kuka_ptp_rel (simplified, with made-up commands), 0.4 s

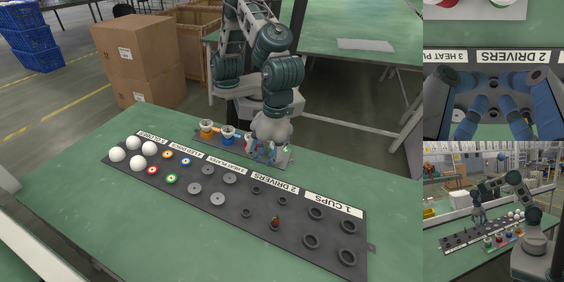R joints 75 -85 22 97 0 61 -2, 493 -86 121, -1 0 -100, 97 23 -1, 26, tips 0 -23 157, 22 0 158, 0 23 158, -23 0 157. Torso joints 538. Base. Camera 926 -265 575, -75 3 -66, 7 100 -3

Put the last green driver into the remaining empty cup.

PTP_REL {A1 -13.18, A2 16.23, A3 12.96, A4 -19.14, A5 0.01, A6 6.21, A7 -3.06}
GRIP(25.9)
